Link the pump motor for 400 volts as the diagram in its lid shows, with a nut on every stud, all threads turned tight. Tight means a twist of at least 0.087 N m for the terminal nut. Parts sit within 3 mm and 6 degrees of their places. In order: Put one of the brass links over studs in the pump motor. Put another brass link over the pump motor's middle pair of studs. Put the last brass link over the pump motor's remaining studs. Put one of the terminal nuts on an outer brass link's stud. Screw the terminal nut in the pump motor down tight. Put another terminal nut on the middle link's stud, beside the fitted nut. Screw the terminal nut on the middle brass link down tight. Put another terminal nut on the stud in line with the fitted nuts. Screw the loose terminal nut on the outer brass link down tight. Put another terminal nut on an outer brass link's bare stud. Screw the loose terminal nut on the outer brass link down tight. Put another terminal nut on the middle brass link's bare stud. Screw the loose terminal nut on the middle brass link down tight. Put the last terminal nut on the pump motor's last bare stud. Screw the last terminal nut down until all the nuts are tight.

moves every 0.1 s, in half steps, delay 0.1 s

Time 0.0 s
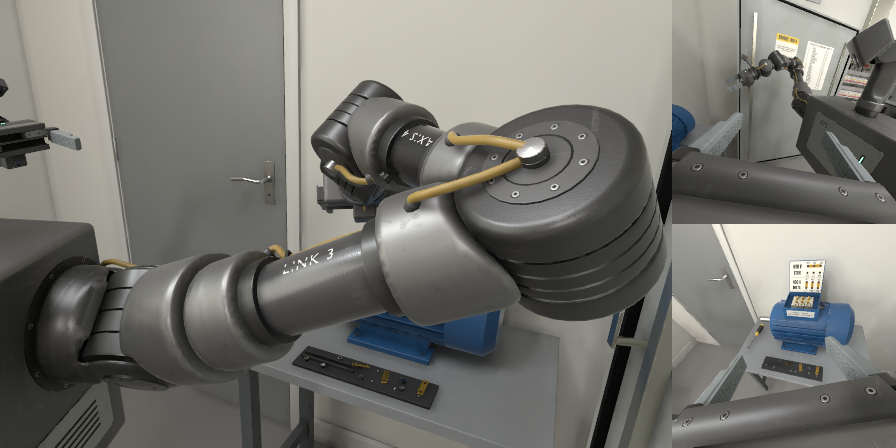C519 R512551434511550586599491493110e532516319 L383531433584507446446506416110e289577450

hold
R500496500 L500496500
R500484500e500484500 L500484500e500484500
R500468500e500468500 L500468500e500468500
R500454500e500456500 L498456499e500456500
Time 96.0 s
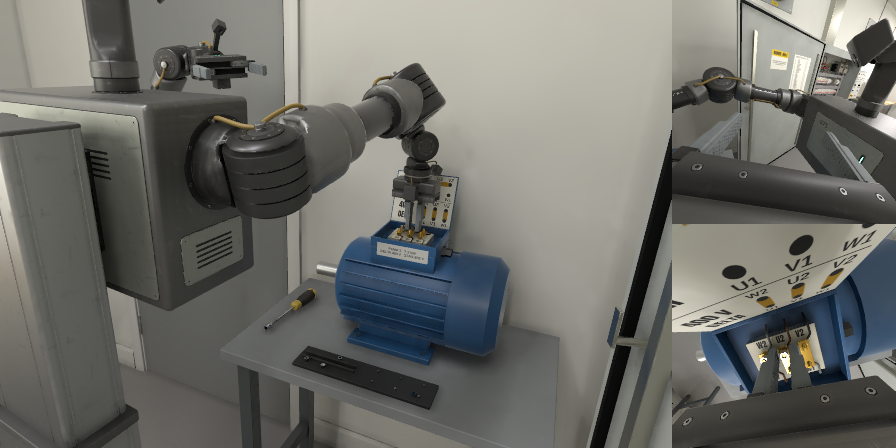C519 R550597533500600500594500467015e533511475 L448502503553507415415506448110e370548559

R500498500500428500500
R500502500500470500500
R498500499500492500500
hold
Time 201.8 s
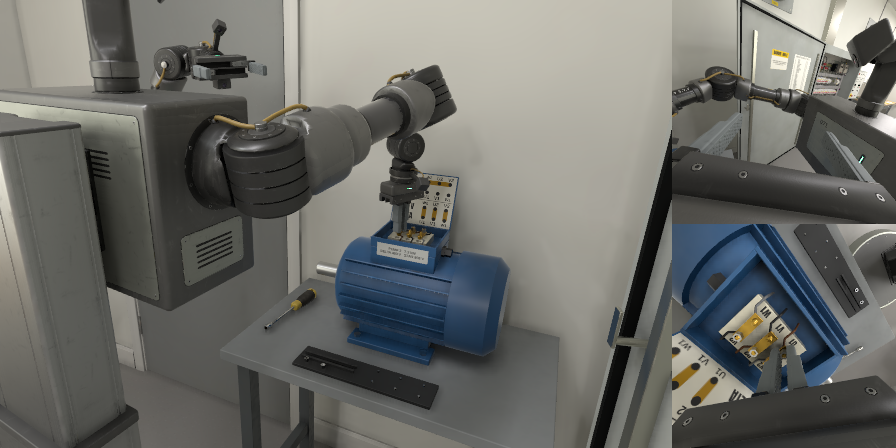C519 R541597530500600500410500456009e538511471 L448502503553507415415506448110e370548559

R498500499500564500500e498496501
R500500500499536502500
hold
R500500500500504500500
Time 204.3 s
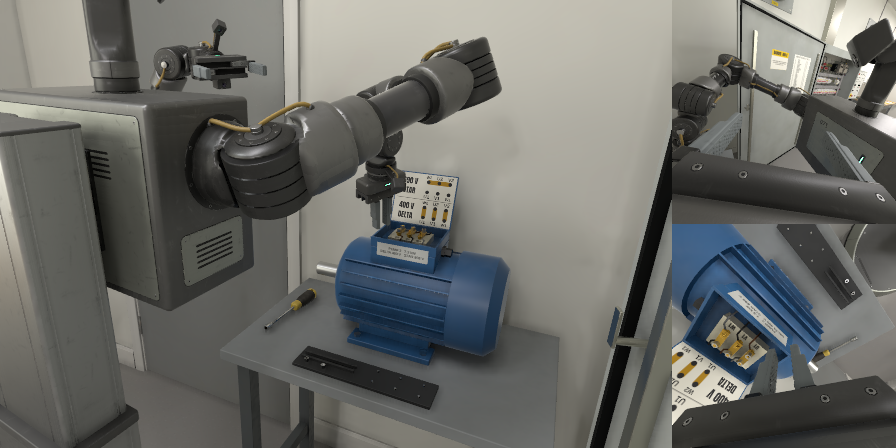C519 R525588513508597521421519442019e551500451 L448502503553507415415506448110e370548559

R468514465507464487500
R470518465505464489500e503500495
R471522468503464490500e500502500
R469526469501462488500
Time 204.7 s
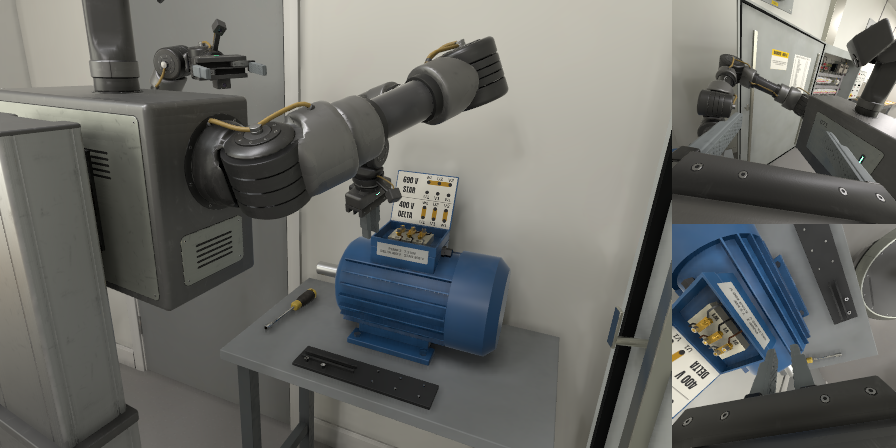C519 R519592506510596528441528425019e552500450 L448502503553507415415506448110e370548559

R471532470501462488500
R472534472499464489500
R472536472499464489500
R472540472499464489500
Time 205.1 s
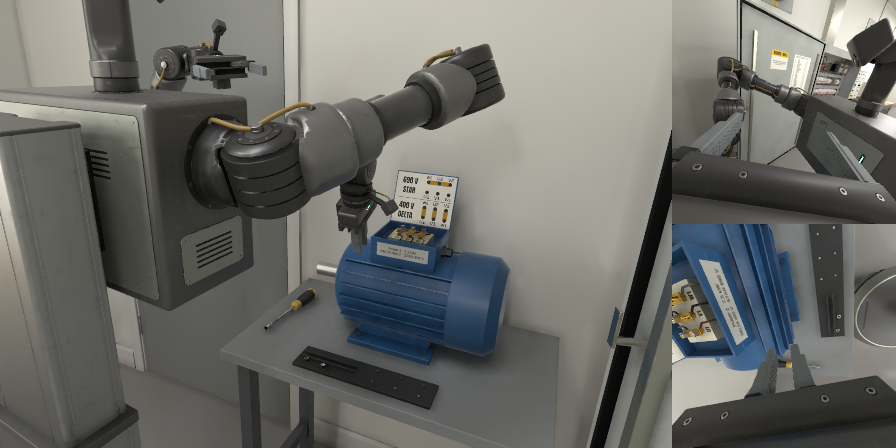C519 R513599500510595530466532412019e552504453 L448502503553507415415506448110e370548559

R474542472499464489500
R474546472497464489500
R476548475495464488500
R475550477494462490500e489536524
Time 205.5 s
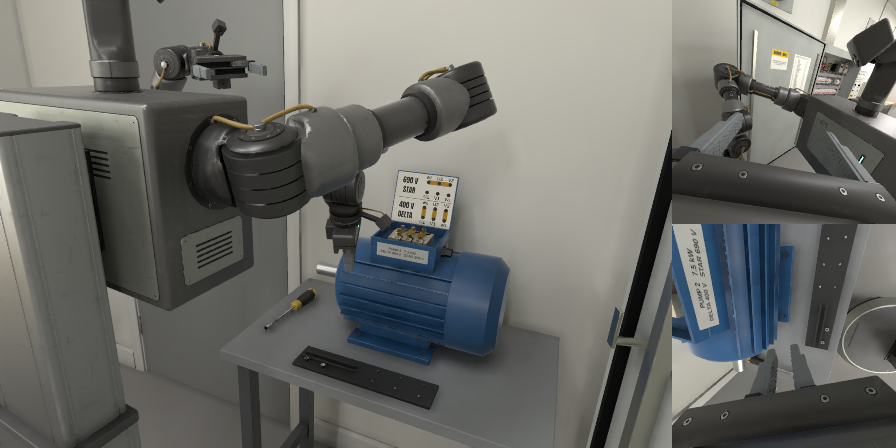C519 R507610494510595531497531405019e550511458 L448502503553507415415506448110e370548559

R475550477496462491500
R477548477496464491500
R479550478497464489500
R479552478497464489500
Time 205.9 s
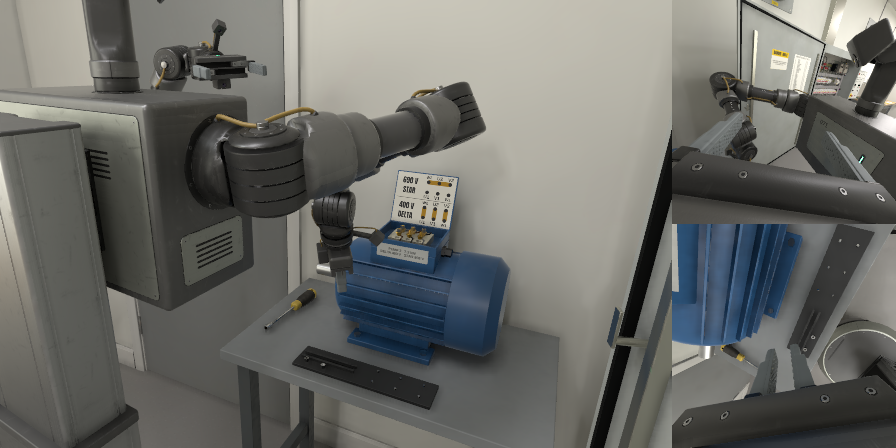C519 R502619489509595531521528406019e548521462 L448502503553507415415506448110e370548559

R478552480497464489500
R480550482497464489500
R481550485495464488500
R481552485495464486500
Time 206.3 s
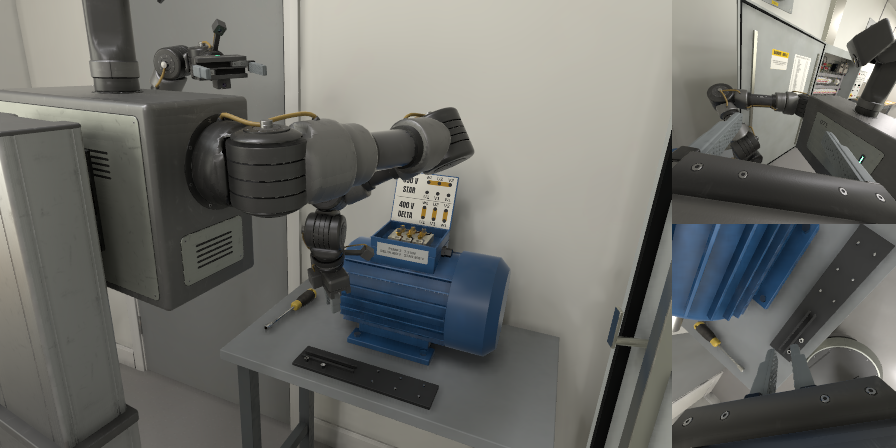C519 R498630486508595530548522415019e545532466 L448502503553507415415506448110e370548559

R483554485497464487500
R485554488497464487500
R486554490495464486500e487562501
R488554491495466486500e486564496
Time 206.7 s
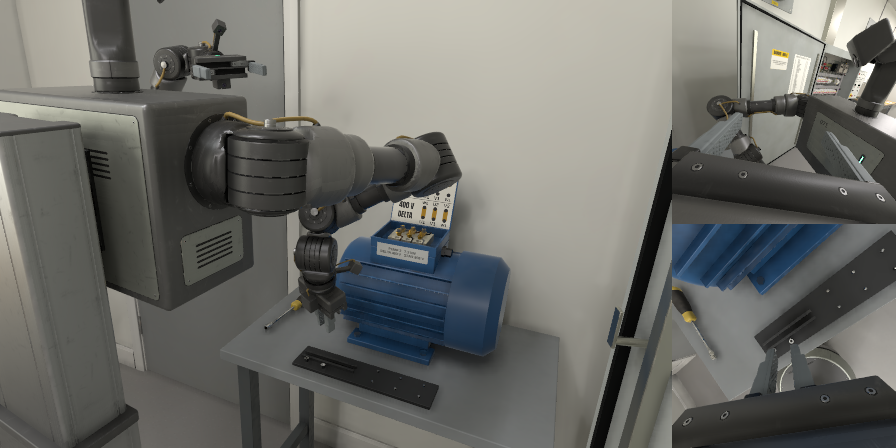C519 R494643483510595529573513433019e542544468 L448502503553507415415506448110e370548559

R489556493495466486500e486558496
R491554496495466486500e482550499
R492548498495470486500e487550494
R494536498497476489500e493548486
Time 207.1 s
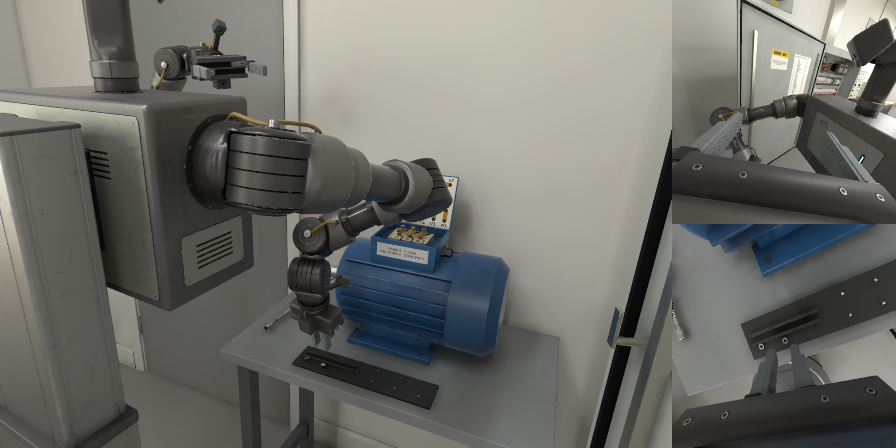C519 R493654482513595529587503451019e539556467 L448502503553507415415506448110e370548559

R496524499498484493500e497534487
R498516499499492498500
R500506500499496498500
hold
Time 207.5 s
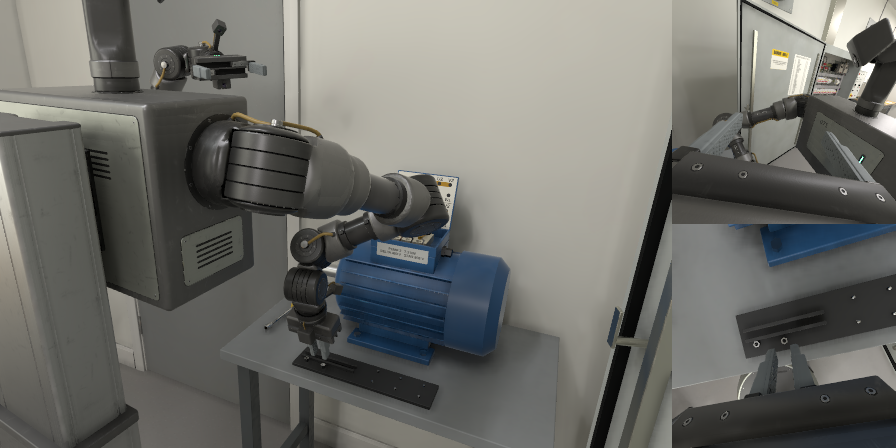C519 R492657482514595528590500456019e538560465 L448502503553507415415506448110e370548559

R498500499500500500500
hold
hold
R503514505
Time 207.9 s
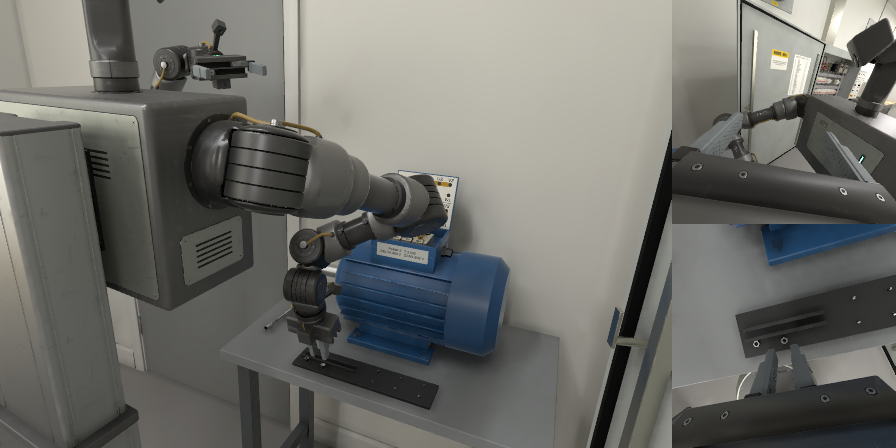C519 R492657482514595528590500456019e538561466 L448502503553507415415506448110e370548559

R506528510
R508536510
R506534510
R504528507
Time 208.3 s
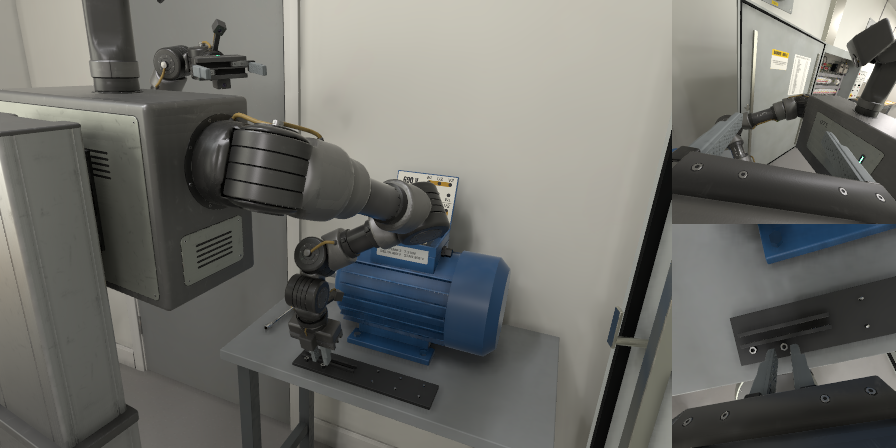C519 R493664484514595528590500456019e539565463 L448502503553507415415506448110e370548559

R503520505
R501512502
hold
R500502500
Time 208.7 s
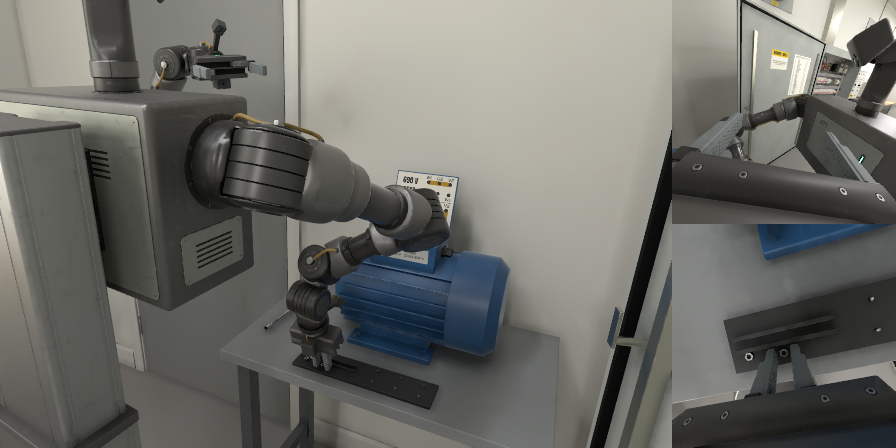C519 R494667485514595528590500456019e539566461 L448502503553507415415506448110e370548559

hold
R500500500500500500488
hold
hold
hold
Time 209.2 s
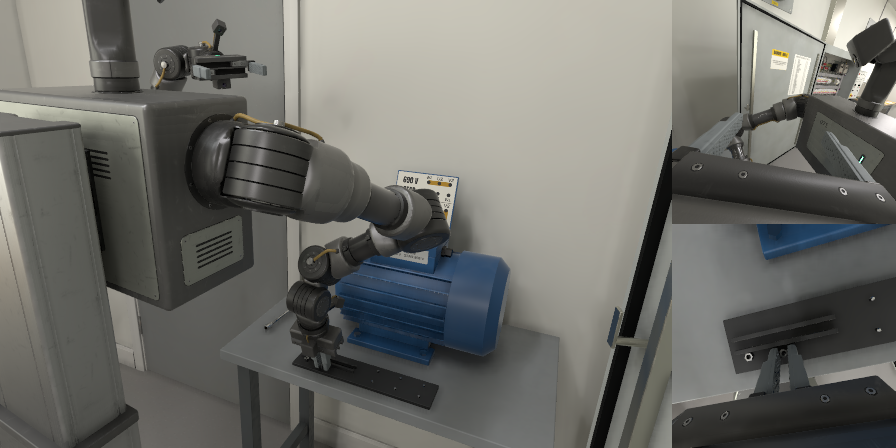C519 R494667485514595528590500456009e539567461 L448502503553507415415506448110e370548559

hold
R500500500500500500497
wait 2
R500478500
R502454501
R506428502501498502500e515444514
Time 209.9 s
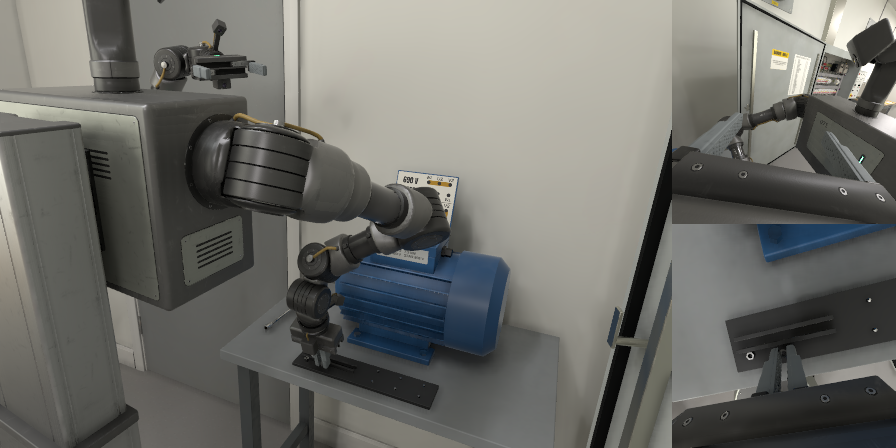C519 R494662485514595528590500456009e539564462 L448502503553507415415506448110e370548559

R510410501
R516396502501496504500
R521392506501496504500
R530392512501496504500
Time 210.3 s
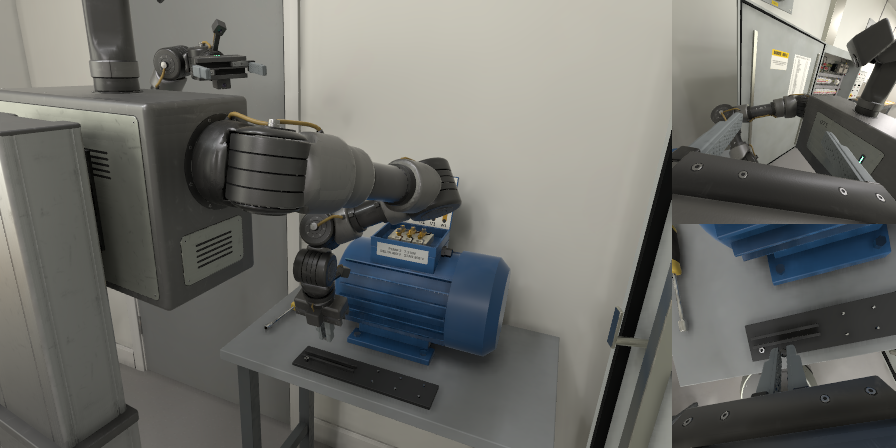C519 R497642485510595530591503458009e545547463 L447502503553507415415506448110e370548559

R534394519501496502500e532396482
R539400525501496498500
R542400528
R545402533499496496500
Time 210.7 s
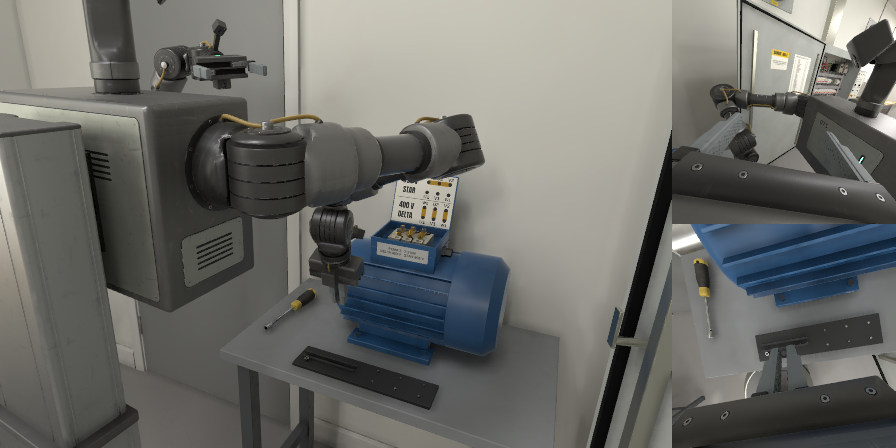C519 R505620490510595531592504460009e552526458 L448502503553507415415506448110e370548559

R549406534499496496500
R552408539501496496500
R555410543501496496500e513430458
R559420549499496496500
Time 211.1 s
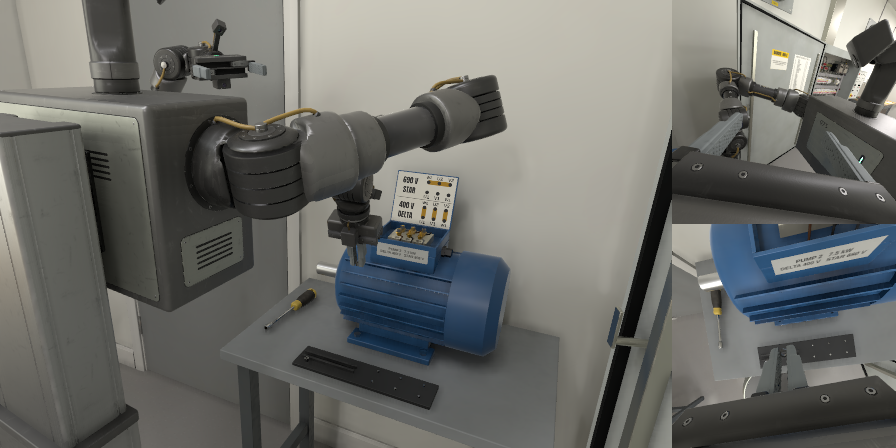C519 R517598499512594531593500464009e556510449 L448502503553507415415506448110e370548559

R566428555499496496500
R574446563
R579464568501496498500
R580486573500496500500e499502502
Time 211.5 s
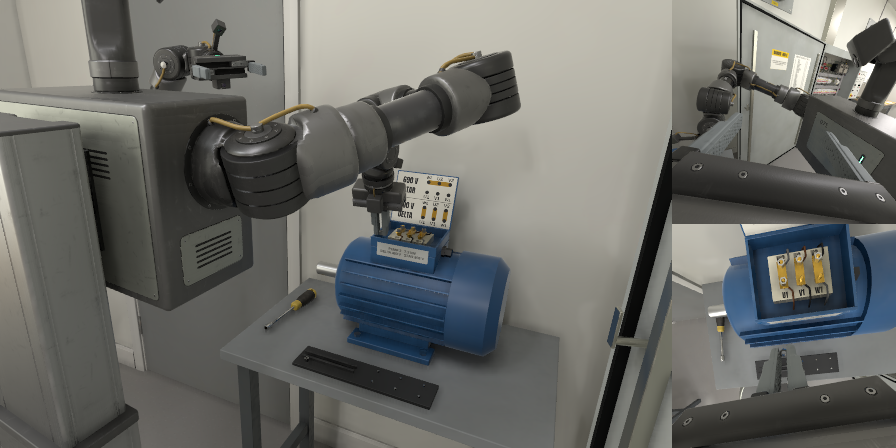C519 R531588511512594531594499466009e557505444 L447502503553507415415506447110e370548559

R580500575499496502500e494508515
R566510565
R551514551500498500500
R529518532500498500500
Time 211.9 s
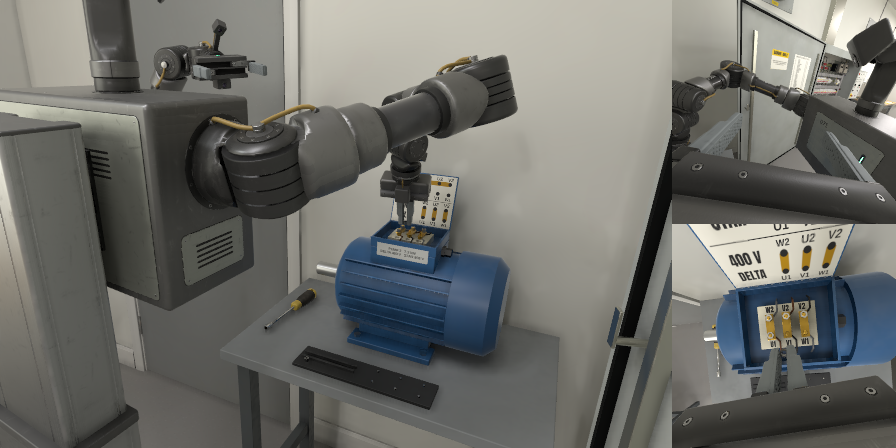C519 R546590526510595530595500468009e556507448 L448502503553507415415506447110e370548559

R514516518500498500500
R504510507
hold
hold
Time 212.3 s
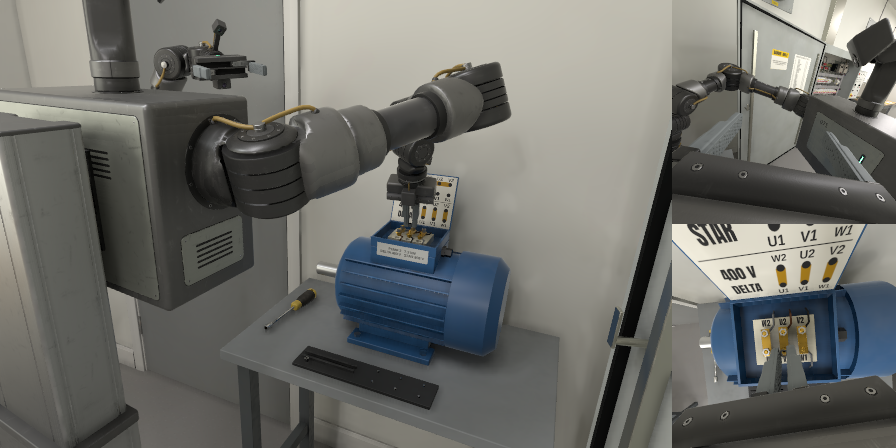C519 R547592527510595530595500469009e555509450 L448502503553507415415506448110e370548559

hold
R500506500
R500512500
R500514500
R498512499
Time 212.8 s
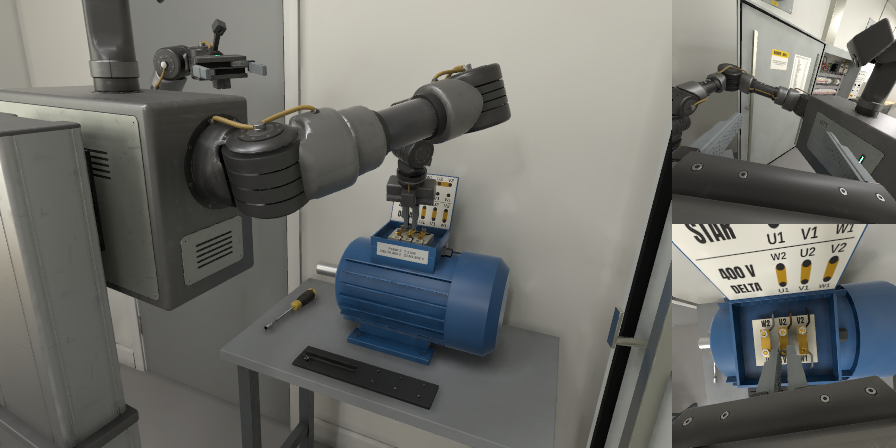C519 R547593527510595530595500469009e555510450 L448502503553507415415506448110e370548559

R498510499
R499510498
R500508500
hold
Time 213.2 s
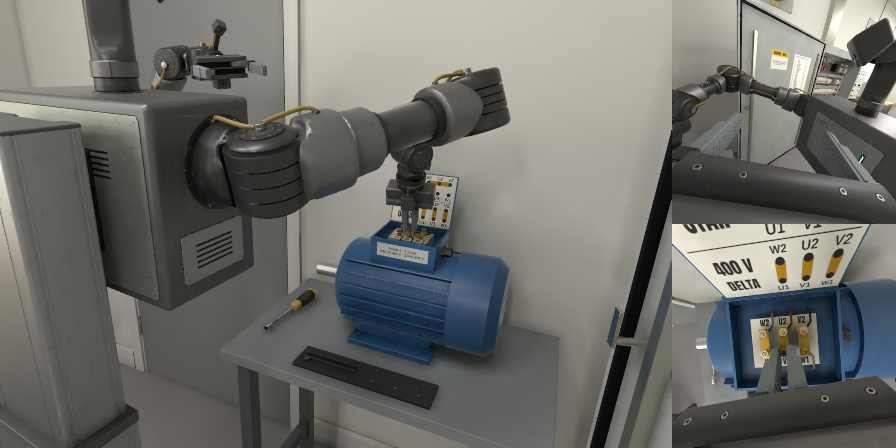C519 R547595527510595530595500469009e555511450 L448502503553507415415506448110e370548559

R500504500
hold
hold
R500500500
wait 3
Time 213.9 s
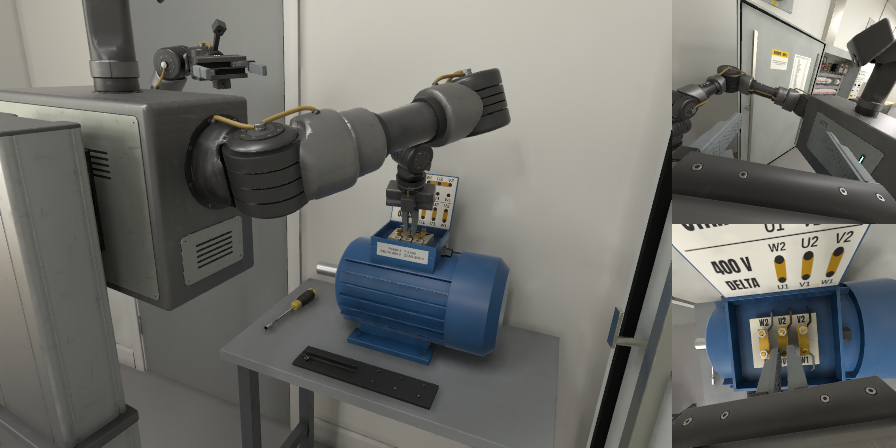C519 R547595527510595530595500469009e555511450 L448502503553507415415506448110e370548559

R500500500500500500506
hold
hold
hold
R500502500496500501500
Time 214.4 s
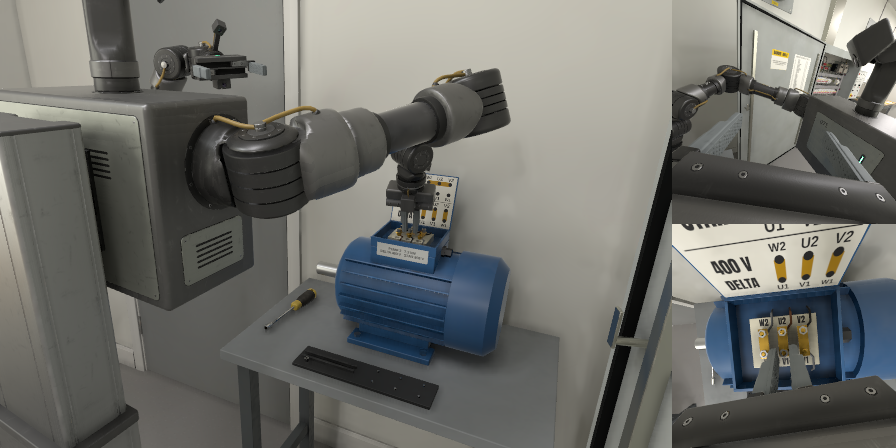C519 R547595527510595530595500469015e555511450 L448502503553507415415506448110e370548559

R500504500484500504500
R500506500475500508500
R500506500473500509500
R498504499473500509500
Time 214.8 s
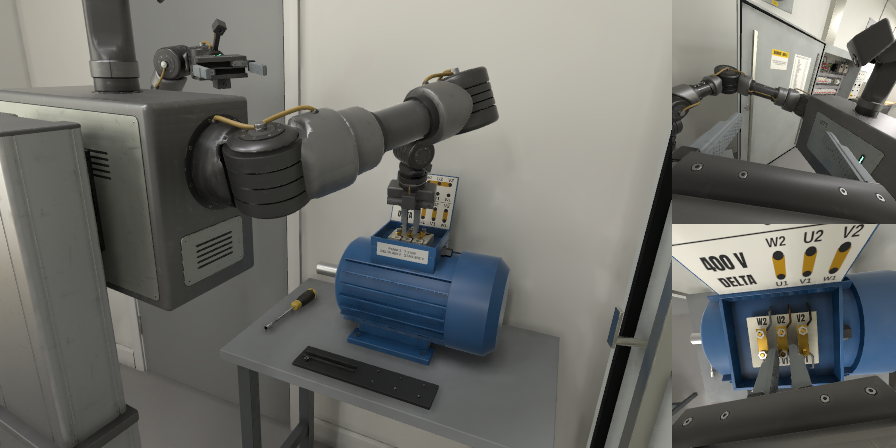C519 R547597527504599514595500469015e550511458 L448502503553507415415506448110e370548559

R498504499471500509500
R500502500475502508500
hold
R498500499498502501493
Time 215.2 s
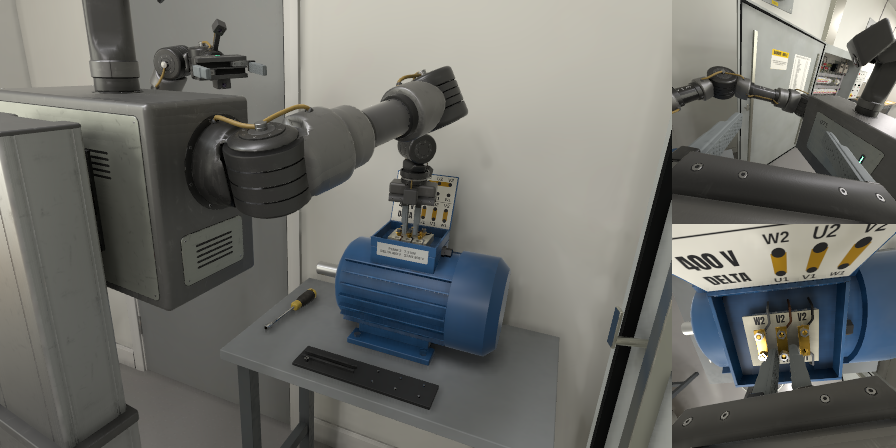C519 R547597528500600500595500468015e541512468 L447502503553507415415506448110e370548559

R501500496500500500500
R501500496500498500500
hold
hold
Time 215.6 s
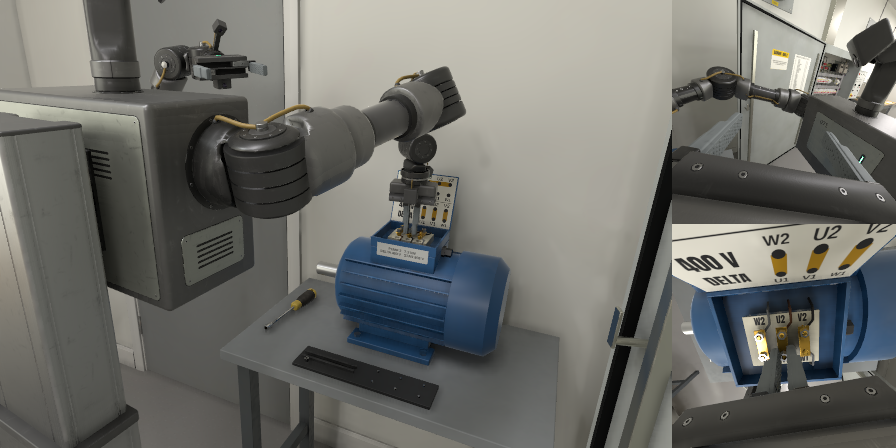C519 R547597527500600500595500469009e541512468 L448502503553507415415506448110e370548559

R499500498500500500497
R499500498500500500505
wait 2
R499500498500516500500
R499502498500536500500e497496503
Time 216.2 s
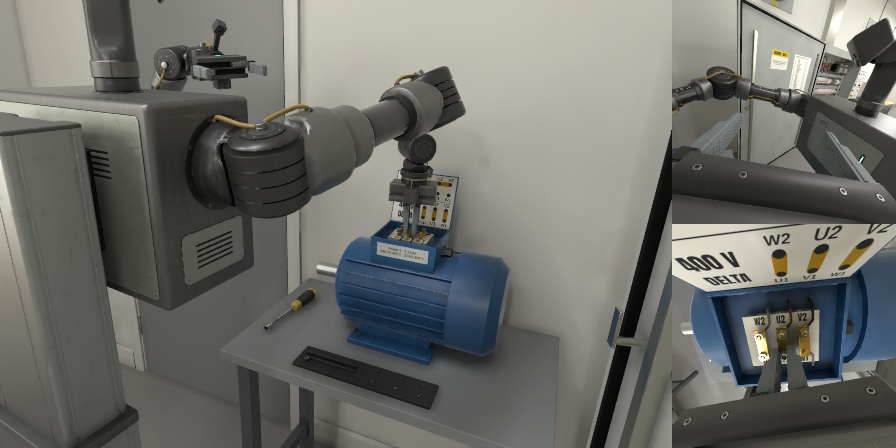C519 R547597527500600500594500465009e541512468 L448502503553507415415506448110e370548559

R499502498500568500500
R499502498500594500500e499502502
R499502498499608502500
R499502498499612502500e499502502
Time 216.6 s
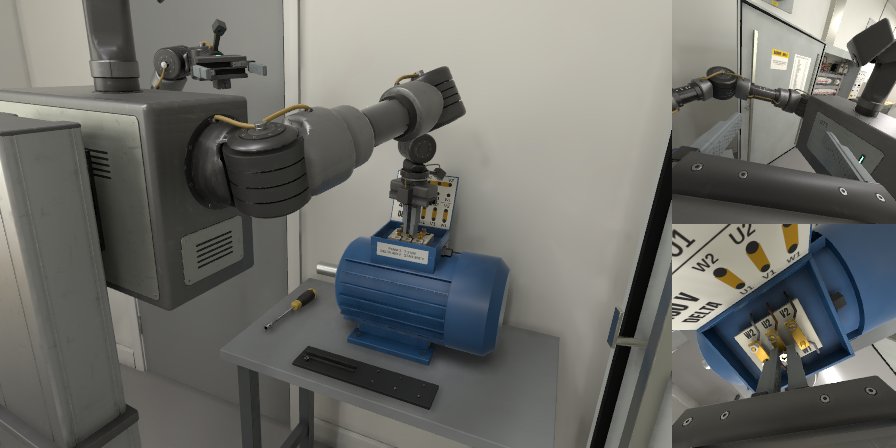C519 R547597527500600500549500413009e541512468 L448502503553507415415506448110e370548559

R499502498500612500500e497496503
R498502499498614499500e498500501
R498502499500610500500e499504502
R498502499500610500500e500500500
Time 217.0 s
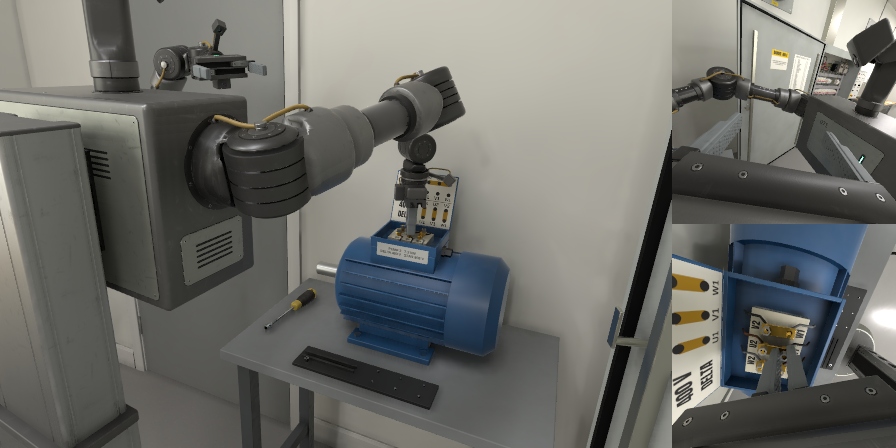C519 R547597527501600500470500405009e541512468 L448502503553507415415506448110e370548559

R498502499499610502500e500500500
R498502499499610502500e499504502
R498502499500612500500e500500500
R498502499500612500500e500500500
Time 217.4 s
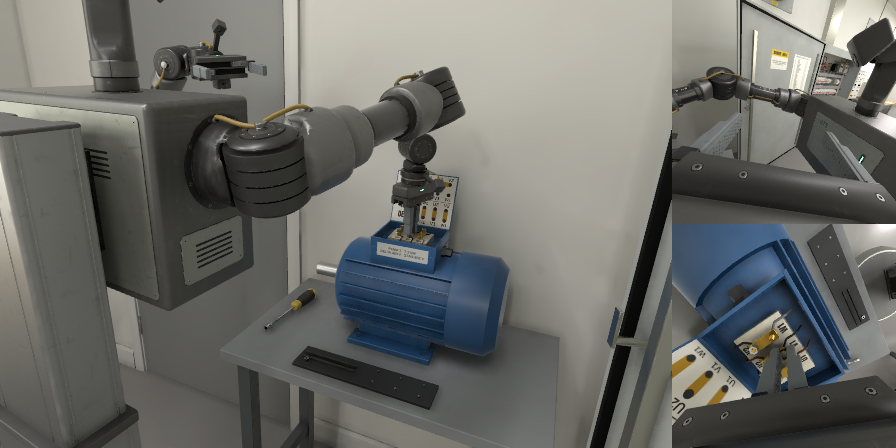C519 R547597527500600500410500456009e541512468 L448502503553507415415506448110e370548559

R498502499500610500500e500502500
R498502499499610502500e500500500
R500502500499612502500e500500500
R500502500500612500500e500500500
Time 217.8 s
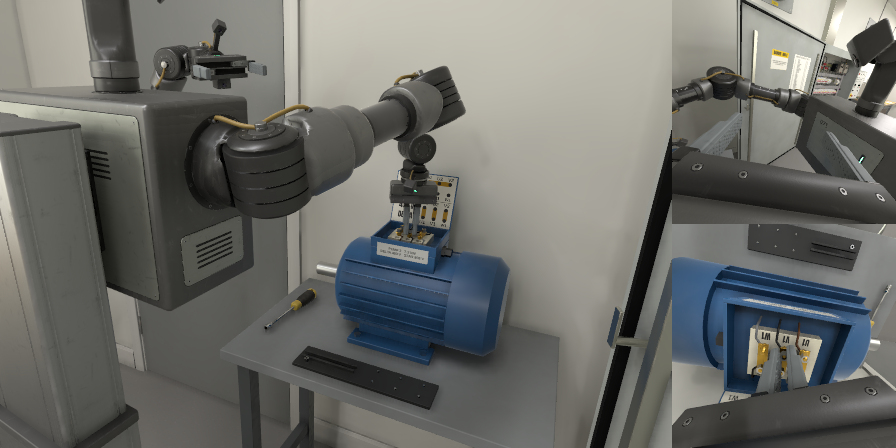C519 R547597527500600500403500525009e541511468 L448502503553507415415506448110e370548559

R500502500500612500500
R500500500500604500510
R500500500500568500506
R500498500500522500500
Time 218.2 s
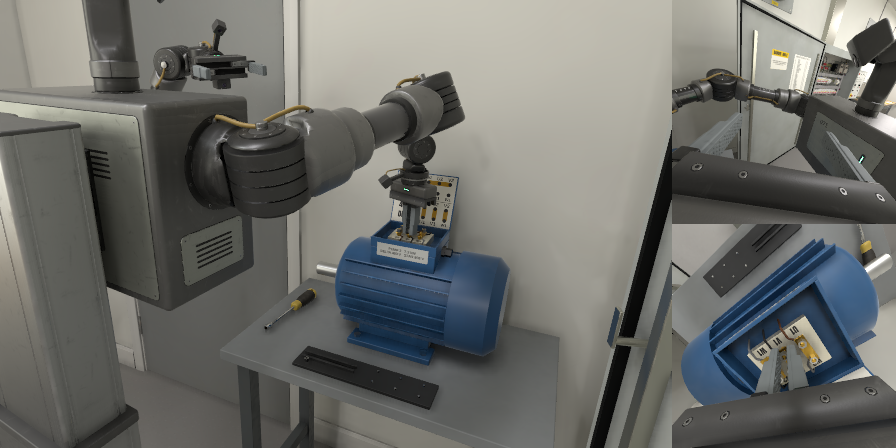C519 R547597527500600500440500580019e541514468 L448502503553507415415506448110e370548559

R500498500500462500500
R500498500500412500500
R500498500500388500500e494474498
R500498500502386501500
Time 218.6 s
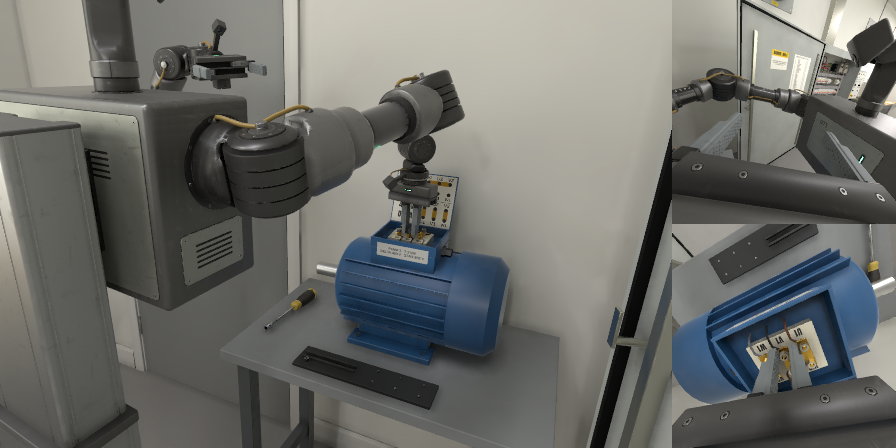C519 R547597527500600500410500543015e541511468 L448502503553507415415506448110e370548559

R498500499500384500500
R498500499500384500500
R500500500500384500500
R500498500500386500500e498494499
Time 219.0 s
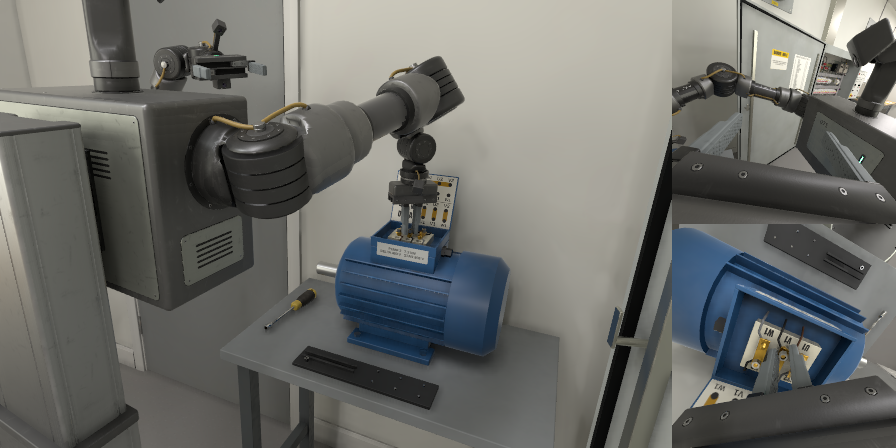C519 R547597527500600500412500452015e539507468 L448502503553507415415506448110e370548559

R500500500500386500500e502504499
R500500500500384500500e502506501
R502500499500384500500
R500500500500384500500e500502500
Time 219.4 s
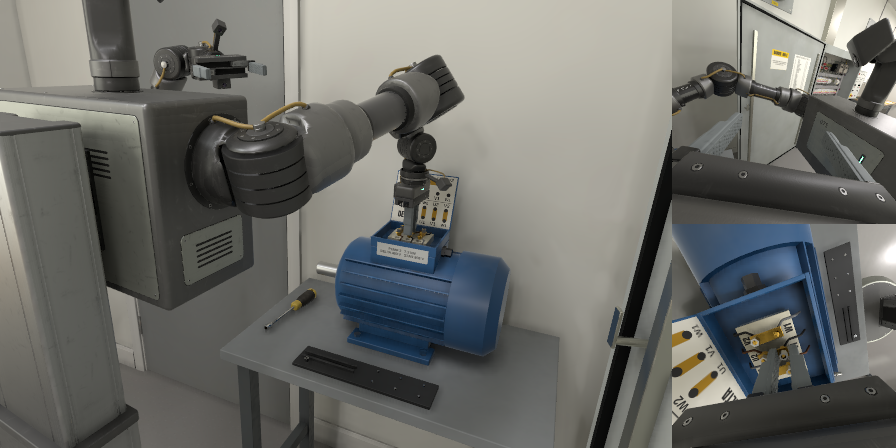C519 R547597527500600500467500405015e539507468 L448502503553507415415506448110e370548559

R500498500500384500500e502504499
R500500500500386500500e502504499
R500500500500384500500
R500500500500386500500e498496499
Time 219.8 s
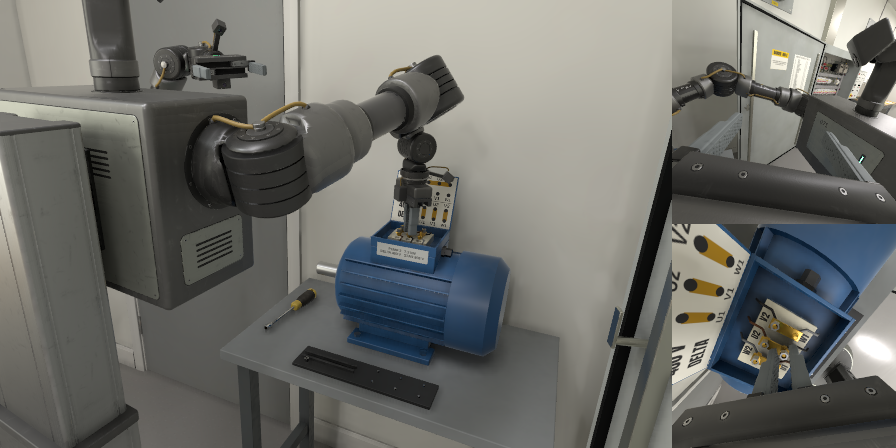C519 R547597527500600500557500418015e539507468 L448502503553507415415506448110e370548559

R500498500500384500500e501500498
R498500499502386501500e502500499
R500500500500386500500e501498498
R501500498500390500493e502502499
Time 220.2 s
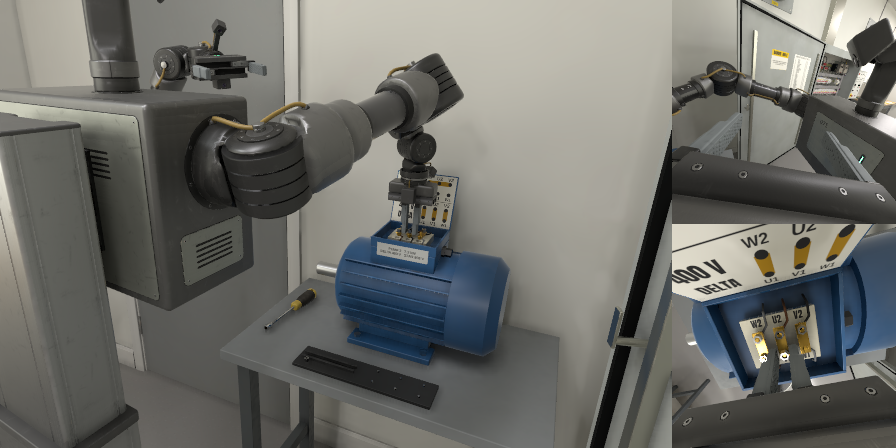C519 R547597527500600500597500477015e539507468 L448502503553507415415506448110e370548559

R500500500500428500500
R500500500500470500500
hold
R500500500500498500497
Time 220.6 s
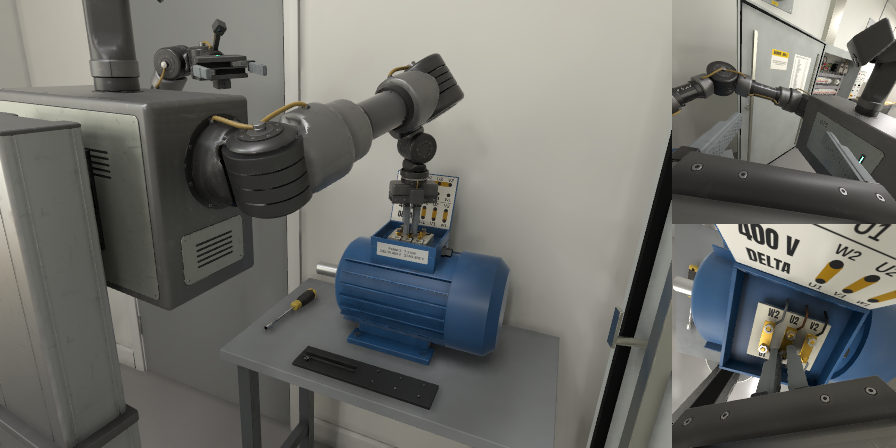C519 R547597527500600500600500510009e539507468 L448502503553507415415506448110e370548559

hold
hold
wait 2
R500500500500548500500
R500500500500594500500
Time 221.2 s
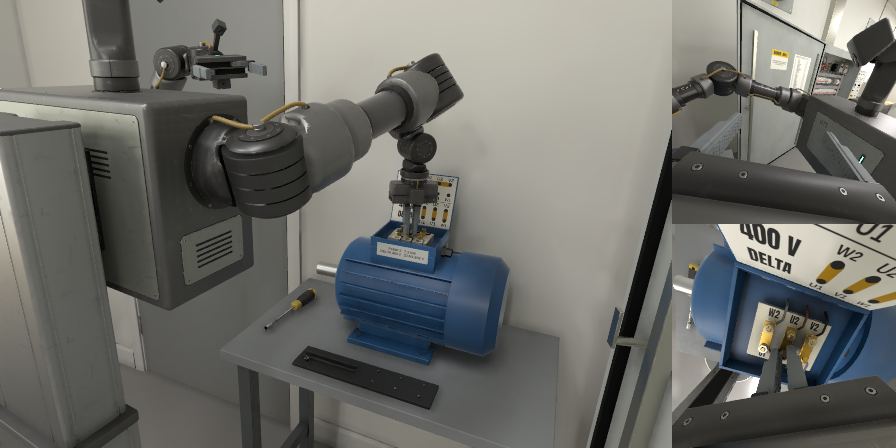C519 R547597527500600500600500499009e539508468 L448502503553507415415506448110e370548559

R500500500500616500500
R500500500500616500500
R500500500500614500500e502506499
R500500500500616500500e501498498
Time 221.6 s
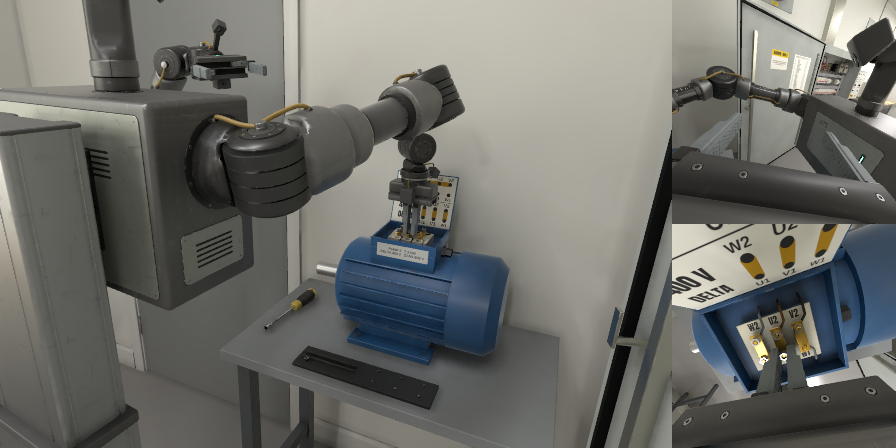C519 R547597527500600500574500432009e541512468 L448502503553507415415506448110e370548559

R500500500500616500500e501498498
R500500500500616500500e500500500
R500500500500616500500e500498500
R500498500500616500500e500498500
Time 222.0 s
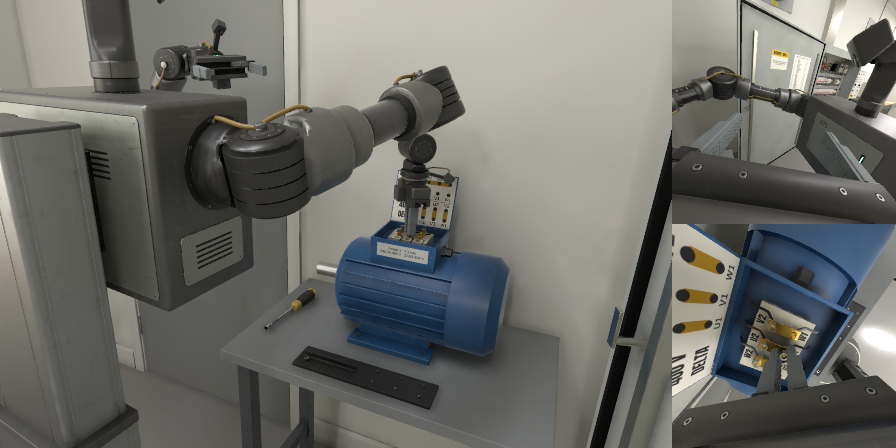C519 R547597527500600500499500400009e541511468 L448502503553507415415506448110e370548559

R500498500500616500500e499502502
R500498500500616500500e499502502
R500498500500614500500e500498500
R500498500500614500500e500500500
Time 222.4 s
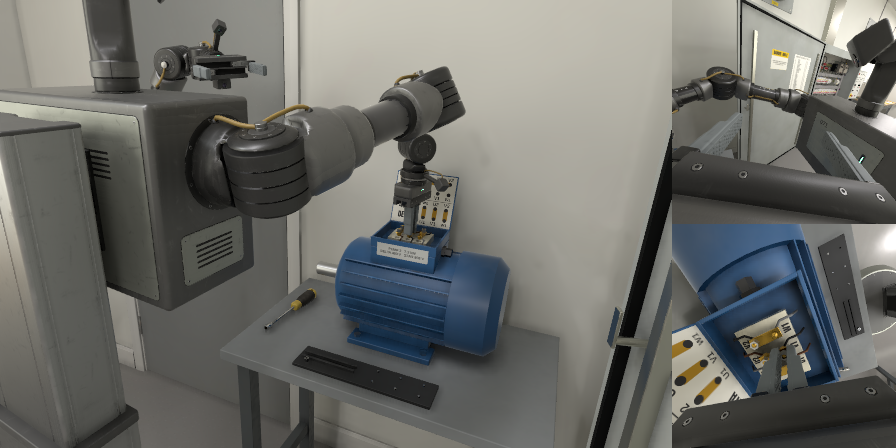C519 R547597527500600500418500442009e541512468 L448502503553507415415506448110e370548559

R500498500500616500500e500500500
R500498500500616500500e498496501
R500498500500614500500e498496501
R498498499500614500500e500502500
